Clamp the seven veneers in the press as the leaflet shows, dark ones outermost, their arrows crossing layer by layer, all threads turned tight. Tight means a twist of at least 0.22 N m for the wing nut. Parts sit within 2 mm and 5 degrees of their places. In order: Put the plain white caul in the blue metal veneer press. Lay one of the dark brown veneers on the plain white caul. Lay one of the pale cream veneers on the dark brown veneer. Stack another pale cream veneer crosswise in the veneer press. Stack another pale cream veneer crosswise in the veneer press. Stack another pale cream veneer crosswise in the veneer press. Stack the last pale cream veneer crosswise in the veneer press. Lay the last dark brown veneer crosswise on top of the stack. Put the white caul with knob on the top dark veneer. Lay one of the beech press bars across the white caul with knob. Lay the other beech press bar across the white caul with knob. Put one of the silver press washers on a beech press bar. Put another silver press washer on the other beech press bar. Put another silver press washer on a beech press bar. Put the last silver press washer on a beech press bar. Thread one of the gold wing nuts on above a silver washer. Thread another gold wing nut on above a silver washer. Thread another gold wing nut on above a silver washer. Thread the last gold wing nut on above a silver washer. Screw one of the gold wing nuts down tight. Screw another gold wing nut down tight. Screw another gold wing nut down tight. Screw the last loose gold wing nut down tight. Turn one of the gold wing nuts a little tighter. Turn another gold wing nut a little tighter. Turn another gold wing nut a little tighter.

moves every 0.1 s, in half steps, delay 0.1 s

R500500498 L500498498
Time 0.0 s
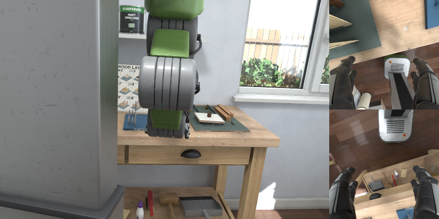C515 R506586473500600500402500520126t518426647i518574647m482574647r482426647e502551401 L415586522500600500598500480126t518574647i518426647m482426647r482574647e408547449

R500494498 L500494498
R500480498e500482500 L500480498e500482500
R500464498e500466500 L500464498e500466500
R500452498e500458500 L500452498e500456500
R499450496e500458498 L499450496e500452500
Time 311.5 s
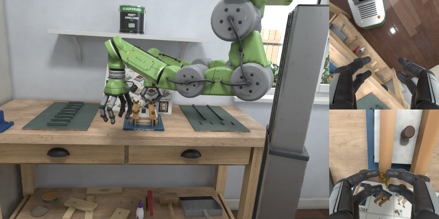C515 R486589596500600499402500479019t519481632i518516630m482518630r482484630e547533549 L458577480500600501443501418060t518538647i518462647m482462646r482538646e523532442

R504486499500470500500t500501499m500501500r500499500
R502490498500482500500m500499500
hold
hold
hold
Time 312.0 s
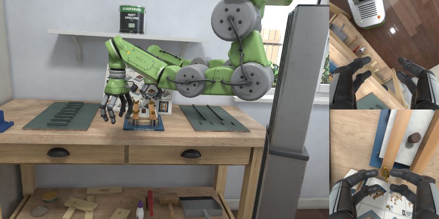C515 R487587597500600499408500462022t519482630i518519631m482519631r482481630e546532549 L458577480500600501443500418060t518538647i518462647m482462646r482538646e523532442

hold
R501508492502486500500t500504500i500495500m500495500r500505500
R499516486504476499500
R500518488502484500500t500504500i500495500m500495500r500505500
R499516494500494502500t500503500i500495500m500495500r500505500
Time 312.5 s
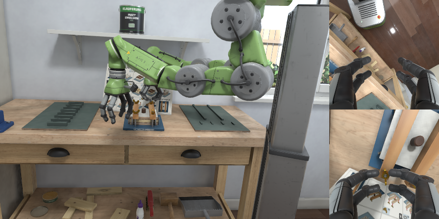C515 R486589596501600500412501452014t519485630i518515631m482515631r482485630e547535548 L458577480500600500443500418060t518538647i518462647m482462646r482538646e523532442

R502510498t500503500i500495500m500495500r500505500
Rt500503500i500495500m500495500r500505500
Rt500503500i500495500m500495500r500505500
Rt500504500i500495500m500495500r500505500
Rt500504500i500500499m500500499r500501500
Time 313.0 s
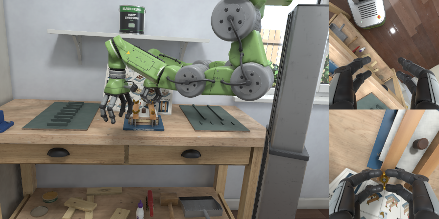C515 R486591595500600500413500451005t519489631i518510631m482509631r482491631e547535548 L458577480500600501443500418060t518538647i518462647m482462646r482538646e523532442

Rt500504500i500501499m500501499r500500499
R502500500500504500500t500502498i500494496m500494496r500506496
R502498498500510500500t500509493i500481489m500481489r500517489
R502498498500516500500t500515488i500473480m500473480r500525481
R502498498500522500500t500517486i500472477m500471476r500527478
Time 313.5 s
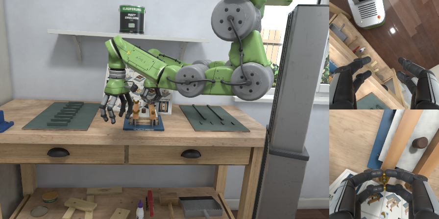C515 R486591595500600500411500454000t519492630i518508630m482508630r482493630e547535548 L458577480500600501443500418060t518538647i518462647m482462646r482538646e523532442

R502498500500526500500
R502498500500524500500t500519485i500474478
R502498500502516500500
Rr500525478
hold
